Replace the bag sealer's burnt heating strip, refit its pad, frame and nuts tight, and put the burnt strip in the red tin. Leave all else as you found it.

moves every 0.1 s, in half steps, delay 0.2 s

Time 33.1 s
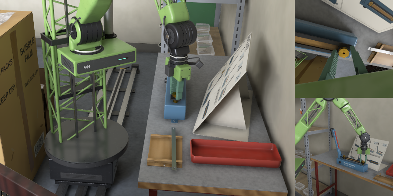C528 R532673575500600500534500406036e490522637

R500500500500578500500
R500500500500566500500
R500500500500552500500
R500500500500530500500
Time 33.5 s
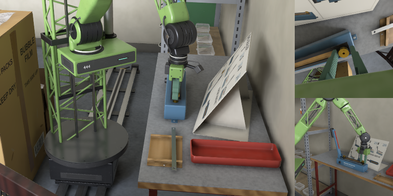C528 R532673575500600500476500403036e490522637

hold
hold
R500500500500500500479
hold
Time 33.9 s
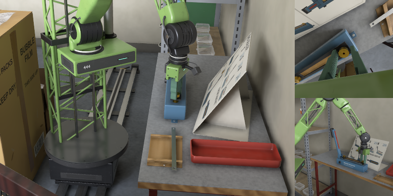C528 R532673575500600500459500409036e490522637

hold
hold
hold
hold
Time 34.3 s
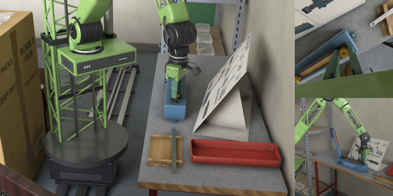C528 R532673575500600500458500409025e490522637

hold
hold
R500500500500466500500
R500500500500432500500
R500500500500420500500
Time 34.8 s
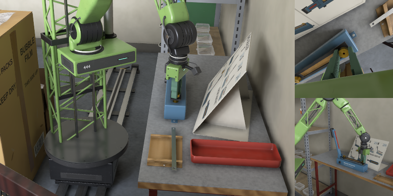C528 R532673575500600500458500409025e490522637

R500500500500420500500
R500500500500422500500
R500500500500422500500
R500500500500420500500
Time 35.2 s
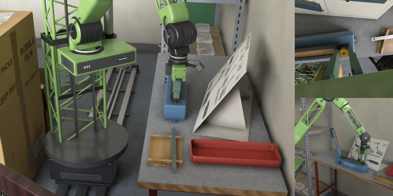C528 R532673575500600500513500401025e490522637

R500500500500420500500
R500500500501420498500
R500500500501420498500
R500500500500420500500
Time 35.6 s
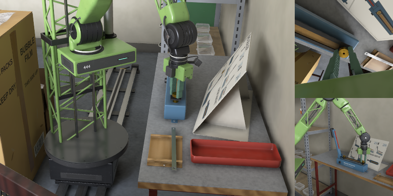C528 R532673575500600500572500431025e490522637

R500500500500420500500
R500500500500420500500
R500500500500420500500
R500500500501420498500
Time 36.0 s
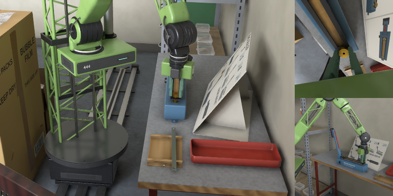C528 R532673575500600500597500477025e490522637

R500500500501420498500
R500500500500420500500
R500500500500420500500
R500500500501422498500
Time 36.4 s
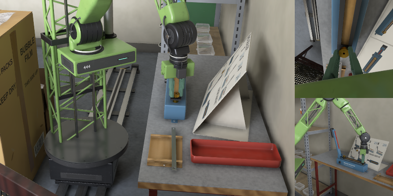C528 R532673575500600500590500544025e490522637

R500500500501420498500
R500500500500420500500
R500500500500420500500
R500500500501420498500
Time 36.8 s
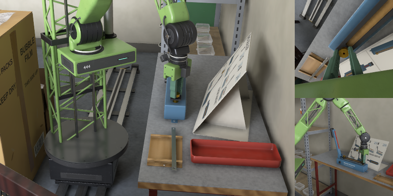C528 R532673575500600500549500587025e490522637

R500500500501420498500
R500500500500420500500
R500500500500420500500
R500500500502420501500
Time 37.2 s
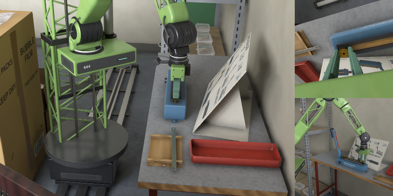C528 R532673575500600500491500600025e490522637

R500500500500420500500
R500500500500422500500
R500500500502422501500
R500500500500420500500
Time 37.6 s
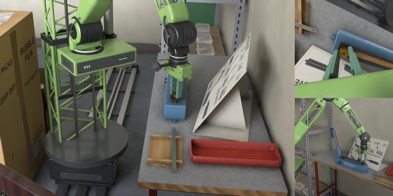C528 R532673575500600500436500576025e490522637

R500500500500420500500
R500500500502420501500
R500500500500420500500
R500500500500422500500
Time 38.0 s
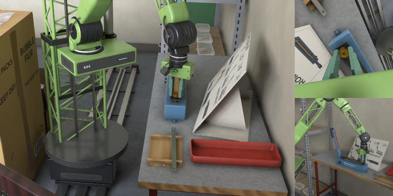C528 R532673575500600500406500534025e490522637

R500500500500432500500
R500500500500448500511
R500500500500470500500
hold
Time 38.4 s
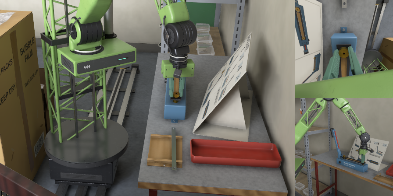C528 R532673575500600500403500478025e490522637

hold
R500500500500504500500
R500500500500532500500
R500500500500562500500
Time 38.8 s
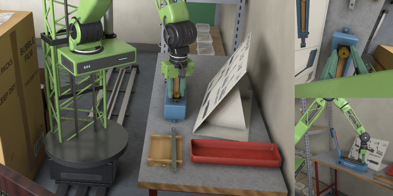C528 R532673575500600500406500465036e490522637

R500500500500576500500
R500500500500580500500
R500500500500580500500
R500500500500580500500
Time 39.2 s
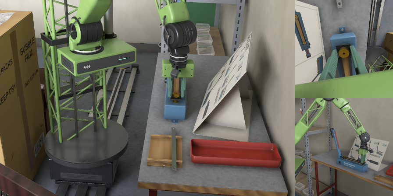C528 R532673575500600500400500503036e490522637

R500500500500580500500
R500500500500580500500
R500500500500580500500
R500500500500580500500
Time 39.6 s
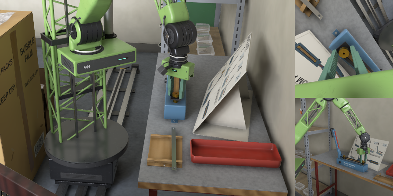C528 R532673575500600500420500559036e490522637

R500500500500578500500
R500500500502578501500
R500500500502580501500
R500500500500580500500
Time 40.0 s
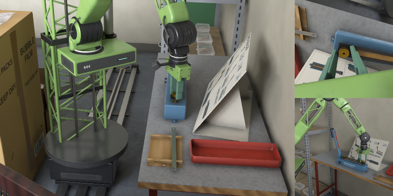C528 R532673575500600500468500595036e490522637

R499500502500580500500
R500500500500580500500
R500500500499580502500
R500500500499580502500
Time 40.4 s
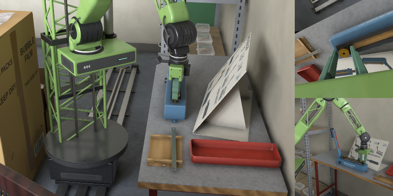C528 R532673575500600500535500594036e490522637

R500500500500578500500
R500500500500578500500
R500500500500580500500
R500500500500580500500
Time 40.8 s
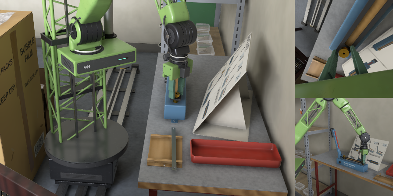C528 R532673575500600500577500564036e490522637

R500500500500580500500
R500500500500580500500
R500500500500580500500
R500500500500580500500
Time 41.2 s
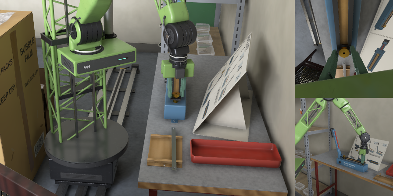C528 R532673575500600500600500508036e490522637

R500500500500580500500
R500500500500578500500
R500500500499578502500
R500500500499580502500
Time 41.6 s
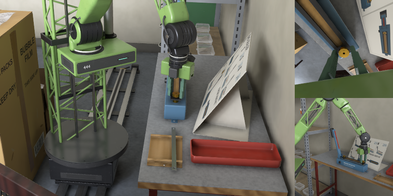C528 R532673575500600500582500443036e490522637

R500500500500580500500
R500500500500580500500
R500500500500580500500
R502500501500580500500
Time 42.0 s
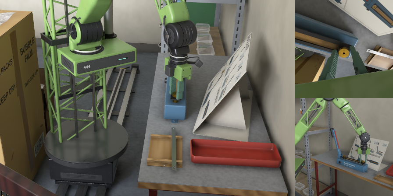C528 R532673575500600500542500409036e490522637

R500500500500578500500
R500500500500568500500
R500500500500554500500
R500500500500532500500
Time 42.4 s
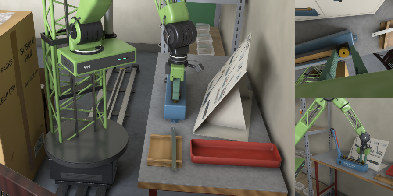C528 R532673575500600500477500403036e490522637

hold
hold
R500500500500500500479
hold
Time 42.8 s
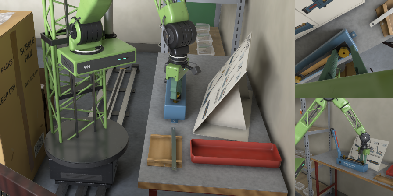C528 R532673575500600500458500409036e490522637

hold
hold
hold
hold
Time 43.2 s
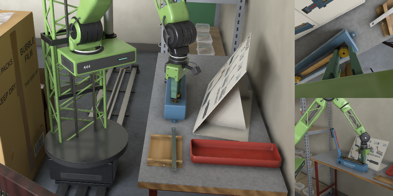C528 R532673575500600500458500409026e490522637

hold
hold
R500500500500466500500
R500500500500432500500
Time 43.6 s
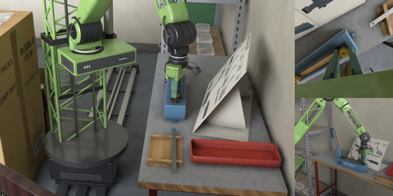C528 R532673575500600500458500409025e490522637

R500500500500420500500
R500500500500420500500
R500500500500420500500
R500500500500420500500
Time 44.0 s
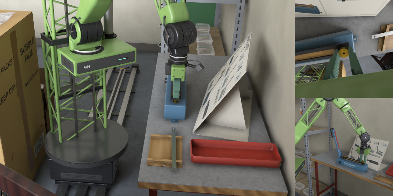C528 R532673575500600500505500400025e490522637

R500500500500420500500
R500500500500420500500
R500500500500420500500
R500500500501422498500
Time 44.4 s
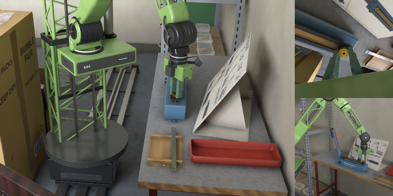C528 R532673575500600500567500426025e490522637

R500500500501422498500
R500500500500420500500
R500500500500420500500
R500500500501420498500
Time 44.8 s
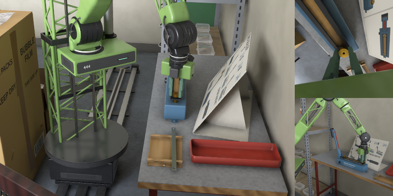C528 R532673575500600500597500477025e490522637

R500500500501420498500
R500500500500420500500
R500500500500420500500
R500500500501420498500
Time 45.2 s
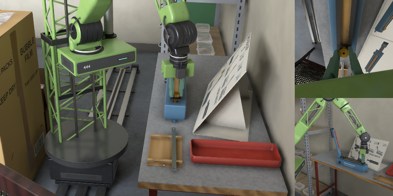C528 R532673575500600500596500529025e490522637

R500500500501420498500
R500500500500420500500
R500500500500420500500
R500500500501420498500
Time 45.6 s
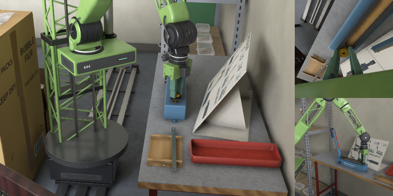C528 R532673575500600500556500583025e490522637

R500500500501420498500
R500500500500420500500
R500500500500420500500
R500500500500420500500
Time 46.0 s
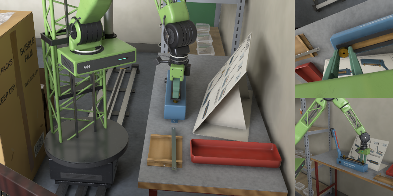C528 R532673575500600500498500600025e490522637

R500500500500420500500
R500500500500420500500
R500500500500420500500
R500500500502422501500
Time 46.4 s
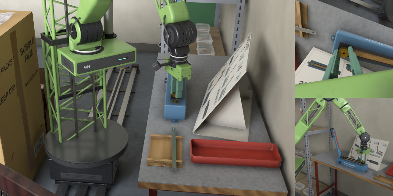C528 R532673575500600500441500581025e490521637

R500500500502422501500
R500500500500420500500
R500500500500420500500
R500500500500420500500
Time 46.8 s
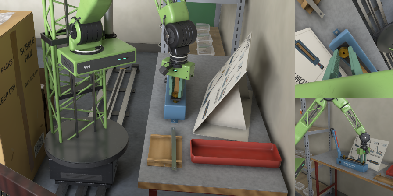C528 R532673575500600500409500541025e490522637

R500500500500422500500
R500500500500432500500
R500500500500448500511
R500500500502470501500
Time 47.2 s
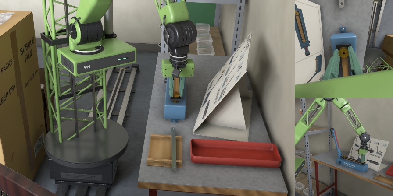C528 R532673575500600500401500483025e490521637

hold
hold
R500500500500504500500
R500500500500532500500
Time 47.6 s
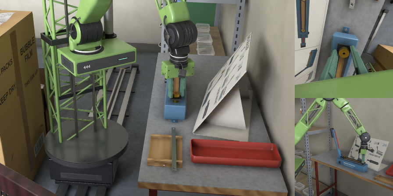C528 R532673575499600500406500465036e490522637

R500500500500562500500
R500500500500576500500
R500500500500580500500
R500500500500580500500
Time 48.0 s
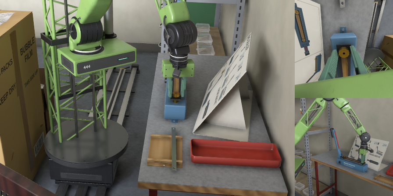C528 R532673575500600500400500503036e490522637

R500500500500580500500
R500500500499580502500
R500500500499580502500
R500500500500580500500
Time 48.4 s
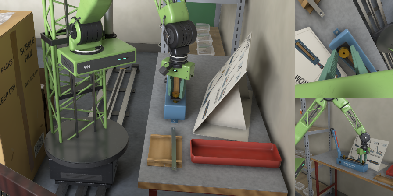C528 R532673575500600500420500559036e490522637

R500500500500578500500
R500500500500578500500
R500500500500580500500
R498500499500580500500
